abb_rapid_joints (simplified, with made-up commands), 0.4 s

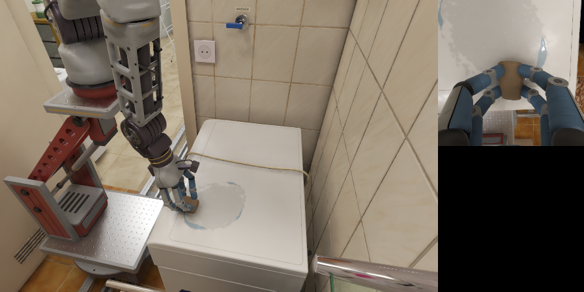R joints 40 57 138 -21 -30 71, 492 -207 831, 29 -1 -96, -3 -100 0, 19, tips 18 -17 147, 18 18 148, -18 18 149, -18 -18 149. Torso joints 569. Camera 692 -636 1397, -18 76 -63, 98 21 -2
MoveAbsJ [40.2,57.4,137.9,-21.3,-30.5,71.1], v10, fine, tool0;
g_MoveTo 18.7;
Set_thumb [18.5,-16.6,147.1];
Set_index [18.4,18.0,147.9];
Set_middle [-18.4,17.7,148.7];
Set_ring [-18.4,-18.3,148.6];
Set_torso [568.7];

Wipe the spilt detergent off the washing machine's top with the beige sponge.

MoveAbsJ [40.3,57.5,137.7,-21.2,-30.3,70.9], v10, fine, tool0;
g_MoveTo 4.0;
Set_thumb [18.4,-14.3,146.4];
Set_index [18.4,14.3,146.9];
Set_middle [-18.4,11.0,146.8];
Set_ring [-18.4,-12.1,146.6];
